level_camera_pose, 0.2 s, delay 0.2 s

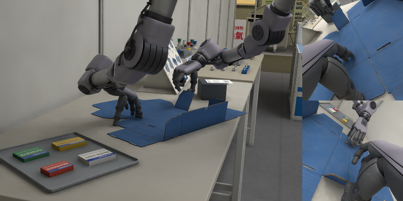R 136 354 1579, -20 97 -15, -76 -25 -60, 27, tips 17 18 107, 24 76 110, 5 44 74, -11 40 66, -27 38 59. L -70 408 1369, 3 100 4, -65 5 -76, 96, tips 15 11 123, 26 -105 124, 5 -107 125, -16 -106 122, -40 -102 103. Base. Camera 1242, 1 24 97, 100 -3 0
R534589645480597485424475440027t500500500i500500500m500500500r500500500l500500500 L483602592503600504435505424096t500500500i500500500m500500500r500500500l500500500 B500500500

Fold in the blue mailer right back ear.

R526590635483597483430476433023t499503501l500500499 L483605592500600500435500424095t500499500m500495501
